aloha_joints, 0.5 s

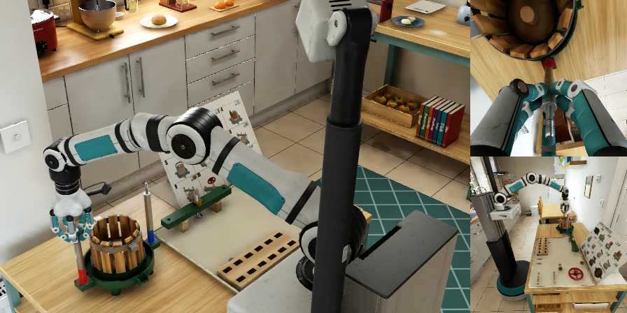R joints -19 57 59 0 64 -89, 724 228 211, 0 0 -100, -30 95 0, 18, tips 0 -16 147, 16 -5 147, 11 15 146, -10 14 147, -16 -5 147. Torso joints 864. Base. Camera -493 864 1251, 60 -61 -52, -72 -70 0
[-0.328, 1.001, 1.027, 0.002, 1.109, -1.549, 0.12, 0.000, -0.016, 0.147, 0.016, -0.005, 0.147, 0.011, 0.015, 0.146, -0.010, 0.014, 0.147, -0.016, -0.005, 0.147, 0.864, 0.000, 0.000, 0.000]

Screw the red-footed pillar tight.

[-0.329, 1.006, 1.020, 0.000, 1.113, -1.018, 0.00, 0.000, 0.007, 0.131, -0.016, 0.006, 0.122, -0.009, -0.012, 0.124, 0.009, -0.012, 0.124, 0.016, 0.005, 0.123, 0.864, 0.000, 0.000, 0.000]
